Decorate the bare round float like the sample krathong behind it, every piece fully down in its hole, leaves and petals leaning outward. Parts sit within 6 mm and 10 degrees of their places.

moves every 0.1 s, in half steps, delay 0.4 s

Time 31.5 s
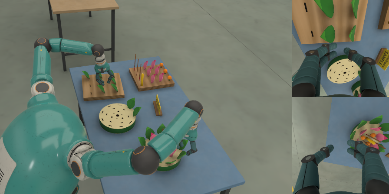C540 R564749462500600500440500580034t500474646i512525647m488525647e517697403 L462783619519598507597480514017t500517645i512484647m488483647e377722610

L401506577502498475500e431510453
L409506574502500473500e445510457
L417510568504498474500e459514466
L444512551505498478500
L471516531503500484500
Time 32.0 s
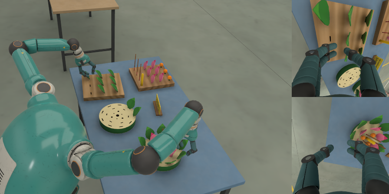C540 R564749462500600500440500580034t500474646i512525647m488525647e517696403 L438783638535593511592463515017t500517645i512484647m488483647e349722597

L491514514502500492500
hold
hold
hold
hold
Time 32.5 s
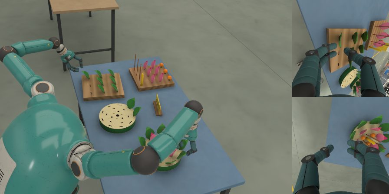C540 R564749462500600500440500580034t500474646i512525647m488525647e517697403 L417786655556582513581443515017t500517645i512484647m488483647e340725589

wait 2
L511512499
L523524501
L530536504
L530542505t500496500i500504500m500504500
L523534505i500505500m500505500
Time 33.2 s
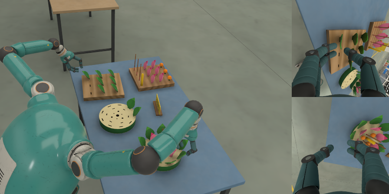C540 R564749462500600500440500580034t500474646i512525647m488525647e517697404 L417787656556581514580442515017t500517645i512484647m488483647e340725589

L514520502t500496500i500505500m500505500
L506510502t500496500i500505500m500505500
L504506501t500496500i500505500m500505500
Lt500496500i500505500m500505500
L502502501t500496500i500505500m500506500
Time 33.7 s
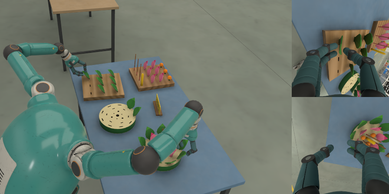C540 R564749462500600500440500580034t500474646i512525647m488525647e517697404 L424795657556581514580442515014t500516645i512485647m488485647e345725594

Lt500496500i500504500
Lt500499499i500502499m500502499
Lt500495497i500504497m500504497
Lt500491495i500507496m500506496
L500498500t500490495i500507496m500507496
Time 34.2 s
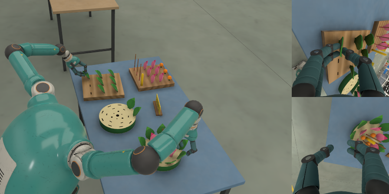C540 R564749462500600500440500580034t500474646i512525647m488525647e517697404 L425797657556581514580442515000t500510645i512493647m488492647e346725595

L500484500i500507497m500507497
L498468499
L499448497
L501430496499504502500
L510416489502518507500e500498500
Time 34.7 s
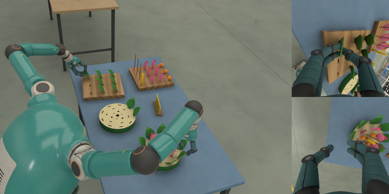C540 R564749462500600500440500580034t500474646i512525647m488525647e517697404 L425797657556581514580442515000t500508645i512494646m488494646e346725595

L523408480506532514500e515500513
L546424460508548521500
L567450442509560524500
L582476430508566521500
L588492421505566518500
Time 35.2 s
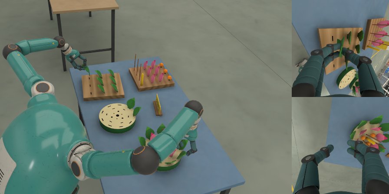C540 R564749462500600500440500580034t500474646i512525647m488525647e517697403 L426782656555583511582444510000t500508644i512494646m488494646e345724594

L591504420501564515500
L590512422498562512500
L588516423495560509500
L588520421494560506500e603496527
L588524421491562503500e607498520
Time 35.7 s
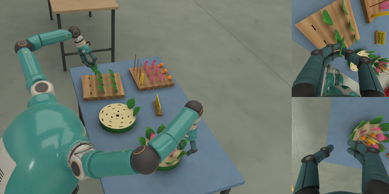C540 R564749462500600500440500580034t500474646i512525647m488525647e517696404 L444770640539592492583461460000t500508644i512494646m488494646e360721603

L590524424489562501500e613504514
L587530425486564498500e620514507
L584532428483566494500
L567530444481560494500
L549526459482550492500
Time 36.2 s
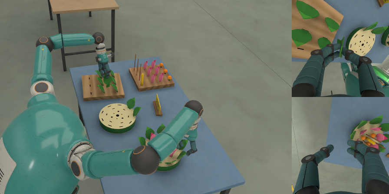C540 R564749462500600500440500580034t500474646i512525647m488525647e517696404 L466774620521594472555465424000t500508644i512494646m488494646e387720612

L526526479488532492500
L509522490493516496500
L501512498498506499500
hold
hold
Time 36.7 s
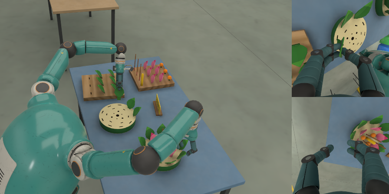C540 R564749462500600500440500580034t500474646i512525647m488525647e517697404 L488782601500587450501450413000t500508644i512494646m488494646e416727612

hold
hold
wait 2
L501508503
L501516504
L499520504
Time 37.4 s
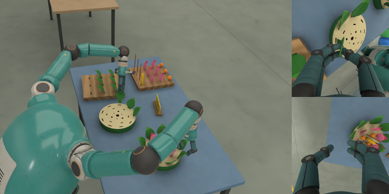C540 R564749462500600500440500580034t500474646i512525647m488525647e517697404 L489785600497585448493448415000t500508644i512494646m488494646e419729611

L499520502
L500520500
L501518498
L501512498
hold
hold
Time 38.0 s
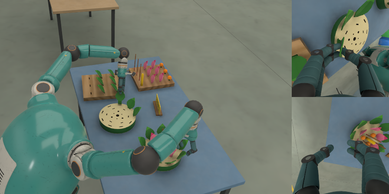C540 R564749462500600500440500580034t500474646i512525647m488525647e517697404 L489789600497585448493448415000t500508644i512494646m488494646e419731612

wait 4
L500502500
L498504499
L499508497
L499512496
L501516496
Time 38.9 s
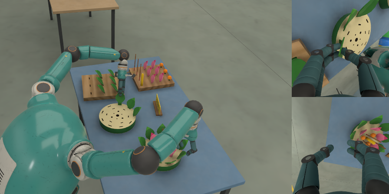C540 R564749462500600500440500580034t500474646i512525647m488525647e517697404 L489792600497585448493448415000t500508644i512494646m488494646e419732612

L500516500t500493497i500505498m500505498
L500510500t500498499i500502499m500502499
L500506500t500501500i500499500m500499500
Lt500502500i500498500m500497500
Lt500503500i500496500m500496500
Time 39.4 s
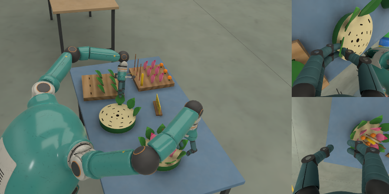C540 R564749462500600500440500580034t500474646i512525647m488525647e517697404 L489795599497585448493448415000t500508644i512494646m488494646e419734612

Lt500504500i500495500m500495500
Lt500507500i500492500m500492500
hold
Lt500503501m500495501
hold
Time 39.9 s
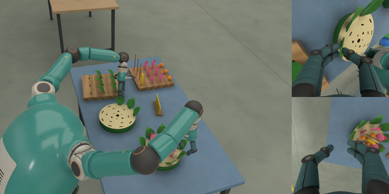C540 R564749462500600500440500580034t500474646i512525647m488525647e517697404 L489795599497585448493448415002t500511645i512492646m488492646e419734612

L500490506i500499501
L501478515
L502468520
L502464520e508480496
L501454515t500501500
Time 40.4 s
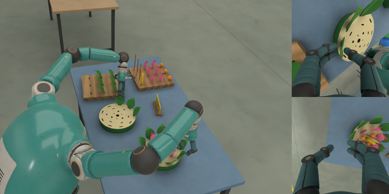C540 R564749462500600500440500580034t500474646i512525647m488525647e517697404 L489795600497585448493448415016t500517646i512484646m488484647e419734612

L500448506
L500454500
L500464500
L500480500
hold
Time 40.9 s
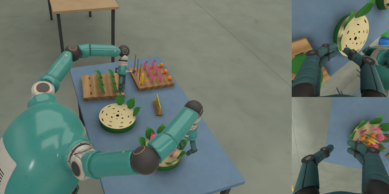C540 R564749462500600500440500580034t500474646i512525647m488525647e517697404 L489785604497585448493448415017t500517646i512484647m488484647e420730611

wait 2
B498504500
B494512500
B490520501
B487526501
B486528501
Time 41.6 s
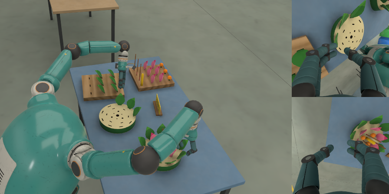C540 R564749462500600500440500580034t500474646i512525647m488525647e517697404 L489779604497585448493448415017t500518646i512484647m488484647e420727611

B488525500
B491519500
B495511500
hold
hold
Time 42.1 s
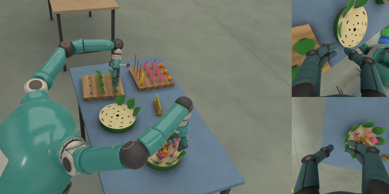C540 R553749468500600500440500580034t500474646i512525647m488525647e507697409 L478779610497585448493448415017t500518646i512484647m488484647e409727616

hold
hold
hold
hold
hold
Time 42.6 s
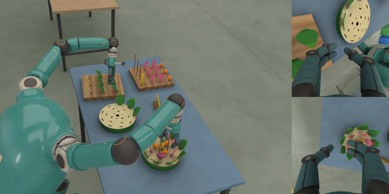C540 R548749470500600500440500580034t500474646i512525647m488525647e501697412 L473779612497585448494448415017t500518646i512484647m488484647e404727619

L498500499504506493500
L493500502507512483500
L482500503515520473500
L473502506522530463500
L461504509529538455500
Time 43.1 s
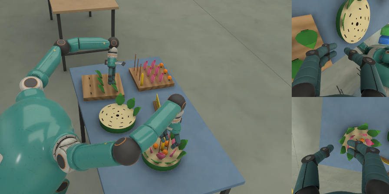C540 R548749470500600500440500580034t500474646i512525647m488525647e501697412 L473779612497585448494448415017t500518646i512484647m488484647e404727619

L455504511532542454500
L450506513538544455500
L448508512541546457500
L446508512543546459500
L448508512543544464500
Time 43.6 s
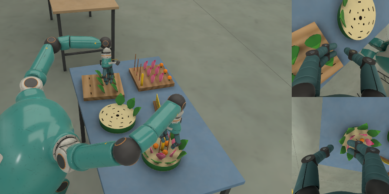C540 R548749470500600500440500580034t500474646i512525647m488525647e501697412 L468780614512592462461469413017t500518646i512484647m488484647e388726622

L451510514548544467500
L455512511550542470500
L463514509548538474500
L474516508545532479500
L488516505532524487500
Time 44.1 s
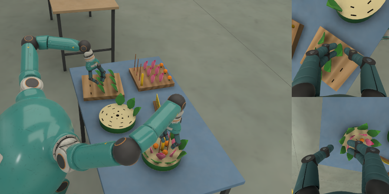C540 R548749470500600500440500580034t500474646i512525647m488525647e501697412 L454781618538592489426523437017t500518646i512484647m488484647e358724618

L501516503519514494500
L504512501508506496500
hold
L500500500500500500500
hold
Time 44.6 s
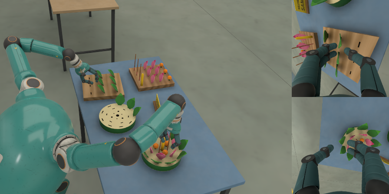C540 R548749470500600500440500580034t500474646i512525647m488525647e501697412 L446785621556582510420557481017t500518646i512484647m488484647e341721610

hold
hold
hold
hold
L508514502
L520528504
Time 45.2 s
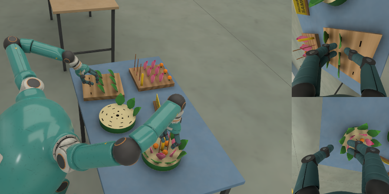C540 R548749470500600500440500580034t500474646i512525647m488525647e501697412 L447786621558581512421559485017t500518646i512484647m488484647e341721610

L528540505
L530542505t500495500i500505500m500505500
L523534505i500506500
L514522502t500495500i500506500m500506500
L508510501t500495500i500506500m500506500
L504504499t500495500i500506500m500506500
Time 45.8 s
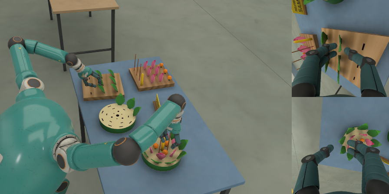C540 R548749470500600500440500580034t500474646i512525647m488525647e501697412 L451793622558581511421559485017t500518646i512484647m488484647e345723613

L502502501t500495500i500506500m500506500
Lt500497499i500503499m500502499
Lt500494497i500505497m500505497
Lt500490494i500508495m500508495
Lt500489495i500509496
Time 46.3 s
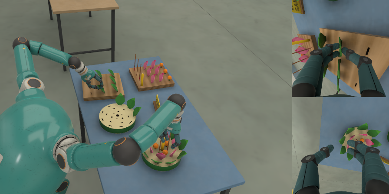C540 R548749470500600500440500580034t500474646i512525647m488525647e501697412 L455797622558581511421559485002t500511646i512492648m488491648e350725616

L500502500i500510496m500509496
L500498500
L500484500
L500466500
L501442498497496503500
L504430493492488506500
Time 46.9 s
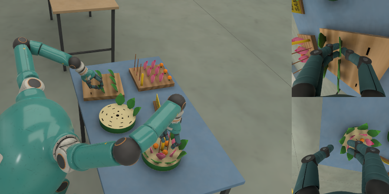C540 R548749470500600500440500580034t500474646i512525647m488525647e501697412 L455797622558581511421559485000t500509645i512492647m488492646e350726616

L518434478482470509500
L532446460474450515500e558492521
L549458440469436519500e600490528
L559468427470430520500
L565482416473426519500
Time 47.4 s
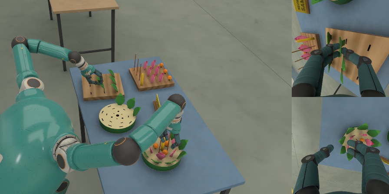C540 R548749470500600500440500580034t500474646i512525647m488525647e501697412 L455786622556582512420557480000t500509645i512493647m488492646e349724615

L571488410477424518500
L574492406481424519500e669482479
L578496403484422518500e665478459
L578500401489420515500
L576502401495420515500
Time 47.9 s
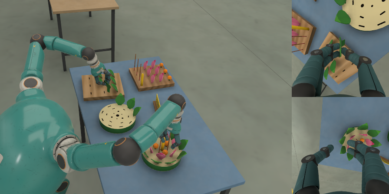C540 R548749470500600500440500580034t500474646i512525647m488525647e501697412 L468776605535592515442534426000t500509645i512493647m488492646e377721621

L576504403499420515500
L575508404502420513500
L569512411506420513500
L564514420511422512500
L552520437515430511500
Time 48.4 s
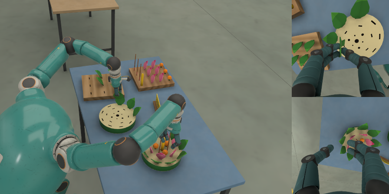C540 R548749470500600500440500580034t500474646i512525647m488525647e501697412 L487775582510598518497518402000t500509645i512493647m488492646e421717608

L538524453516440509500
L523526474511458506500
L509528490506478502500
L502520501
hold
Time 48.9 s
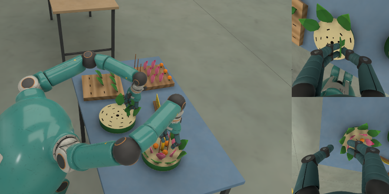C540 R548749470500600500440500580034t500474646i512525647m488525647e501697412 L506778557480596521565529430000t500509645i512493647m488492646e450721578

hold
L500500500500500500500
hold
Lm500508497
hold
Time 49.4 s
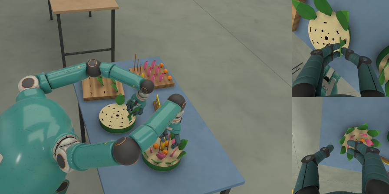C540 R548749470500600500440500580034t500474646i512525647m488525647e501697412 L508784554473594521577534447000t500509645i512493647m488492646e455725570

hold
L503506499
L503512499
L503516499
L502516501
L500514500
L500512500
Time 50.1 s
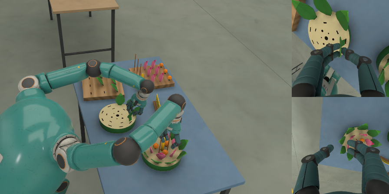C540 R548749470500600500440500580034t500474646i512525647m488525647e501697412 L508784554473594521577534447000t500509645i512493647m488492646e455725570

L506512496
L511512491
L509508492
hold
hold
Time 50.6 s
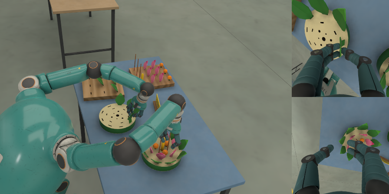C540 R548749470500600500440500580034t500474646i512525647m488525647e501697412 L509788554473594521577534447000t500509645i512493647m488492646e456728570

L506504496
L511508493
L511514491
L511516493
L508518496t500488494m500507497
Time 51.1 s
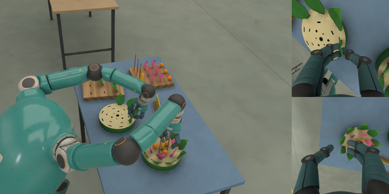C540 R548749470500600500440500580034t500474646i512525647m488525647e501697412 L510790552473594521577534447000t500510645i512493647m488492646e457729567

L503516499t500491496i500506497m500505498
L503516499t500497499i500503499m500502499
L503512499t500501500i500501500m500500501
Lt500503500i500499500m500499500
Lt500504500i500498500m500498500
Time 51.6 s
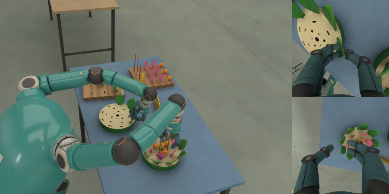C540 R548749470500600500440500580034t500474646i512525647m488525647e501697412 L513793551473594521577535447000t500510646i512493647m488492646e458732563

Lt500505500i500497499m500497499
Lt500505500i500493499m500494499
Li500493499m500493499
Li500494500m500495500
Li500498501m500498501
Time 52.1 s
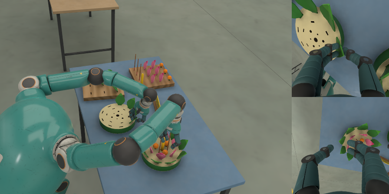C540 R548749470500600500440500580034t500474646i512525647m488525647e501697412 L513794551473594521577535447006t500512646i512489647m488489647e458733563

L506488496i500501501
L513474492i500502500m500501500
L519458487499498497500
L518448489500496494500m500501500
L500456506502492488500
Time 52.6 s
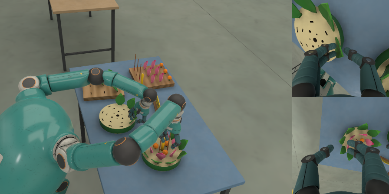C540 R548749470500600500440500580034t500474646i512525647m488525647e501697412 L513795551473594521577534447018t500517646i512482647m488482646e459733563

L480470529504488482500
L467480544502486480500e457454602
L455484555500486479500
L439488571499484477500
L429494584498482474500
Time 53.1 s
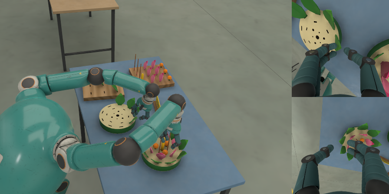C540 R548749470500600500440500580034t500474646i512525647m488525647e501697412 L516786548475595521579532448017t500517646i512484647m488483647e458728560

L422496592498482474500
L419498596497482476500
L418500597497482476500
L418502597497482476500e367498579
L418502597495484477500e360498564
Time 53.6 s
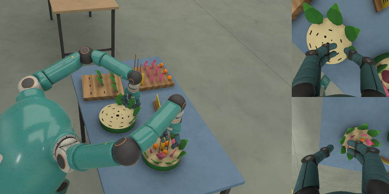C540 R548749470500600500440500580034t500474646i512525647m488525647e501697412 L503781566496598520592512462017t500517646i512484647m488483647e441717591

L418502597495484477500
L418504597495482477500
L420506598493482477500
L422506599491484476500
L422506599492484474500
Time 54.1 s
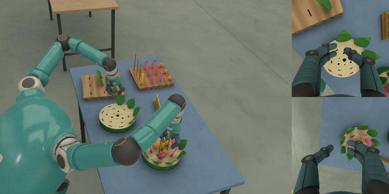C540 R548749470500600500440500580034t500474646i512525647m488525647e501697412 L481781592516597518597488478017t500517646i512484647m488483647e405716615

L420506598492482474500
L421508594490480472500
L429510590486480470500
L444514574488484473500
L469518549490488478500
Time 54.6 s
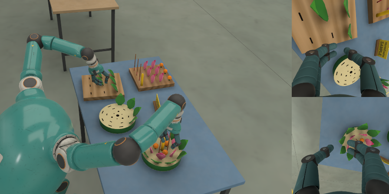C540 R548749470500600500440500580034t500474646i512525647m488525647e501697412 L459782619536592516593465494017t500517646i512484647m488483647e365721619

L489516526494492486500
hold
L499502502
hold
hold
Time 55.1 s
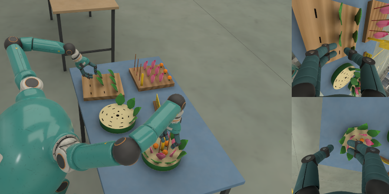C540 R548749470500600500440500580034t500474646i512525647m488525647e501697412 L443785638554583514582445512017t500517646i512484647m488483647e341722610

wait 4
L510514501
L522528503
L530540505
L532542506t500495500i500504500m500505500
L524534504t500494500i500505500
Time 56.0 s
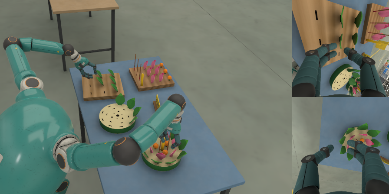C540 R548749470500600500440500580034t500474646i512525647m488525647e501697412 L443786641557581514580441514017t500517646i512484647m488483647e340722610

L514520502t500494500i500505500m500505500
L506510502t500494500i500505500m500506500
L504506501t500494500i500505500m500506500
Lt500494500i500505500m500506500
L502502501i500505500m500505500
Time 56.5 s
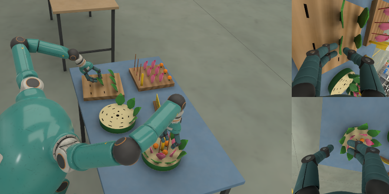C540 R548749470500600500440500580034t500474646i512525647m488525647e501697412 L450796642557581514580442514011t500514646i512486647m488486647e348724615

Lt500497498i500502499m500503499
L500502500t500493496i500504497m500505497
Lt500489494i500507496m500508496
Lt500489494m500508496
L500498500t500489495
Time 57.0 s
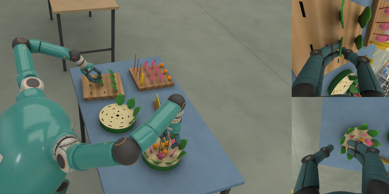C540 R548749470500600500440500580034t500474646i512525647m488525647e501697412 L451797642557581514580441514000t500508647i512492647m488492648e349725615

L500484500i500507497
L501466498m500509496
L502456492501508503500
L506454481502522507500
L518460451502542513500
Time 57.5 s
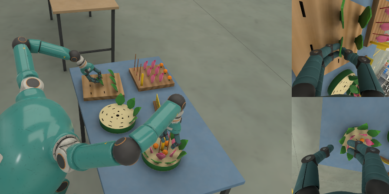C540 R548749470500600500440500580034t500474646i512525647m488525647e501697412 L451797642557581514580442514000t500507645i512492646m488493647e349725615

L533472418503560516500
L543478394502568513500e553494517
L544482384501568511500e566490517
L546482383498570506500e570492516
L543488386495570503500e573498515
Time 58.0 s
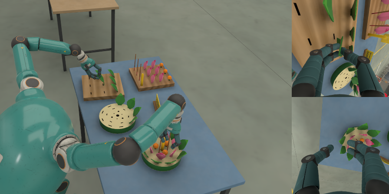C540 R548749470500600500440500580034t500474646i512525647m488525647e501697412 L452787636554584505584446500000t500506645i512492646m488493647e350723615

L538494403492566498500e570502512
L531502424494558494500
L519512456494540494500
L508520482495522496500
L501516496
